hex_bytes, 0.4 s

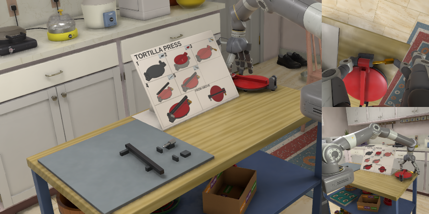R 282 700 1921, -10 99 -5, 58 10 81, 106, tips 0 -67 176, 30 104 172, 0 62 178, -30 103 173. Camera 734, -3 40 92, 100 8 0

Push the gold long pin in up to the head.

7FD7F378B6737F782A69480080080080080A7FC8008008008007BA810
